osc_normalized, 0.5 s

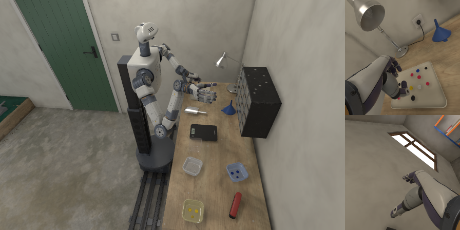R 523 -417 616, 99 -4 16, -6 -98 16, 96, tips 15 -12 123, 21 106 124, 4 106 125, -13 107 122, -28 104 102. L 407 319 148, 25 7 -96, -93 -25 -26, 18, tips 17 -24 106, 17 -70 107, 6 -43 75, -10 -40 66, -21 -39 60. Base. Camera 455 -1227 1188, -14 72 -68, 99 15 -5

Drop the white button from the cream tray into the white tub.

[0.000, 0.000, 0.000, 0.000, 0.000, 0.000, -1.00, 0.000, 0.000, 0.000, 0.000, 0.000, 0.000, 0.000, 0.000, 0.000, 0.000, 0.000, 0.000, 0.000, 0.000, 0.000, 0.045, 0.035, -0.269, -0.058, 0.209, 0.000, 0.62, 0.000, 0.000, 0.000, 0.000, 0.000, 0.000, 0.000, 0.000, 0.000, 0.000, 0.000, 0.000, 0.000, 0.000, 0.000, 0.000, 0.000, 0.000]
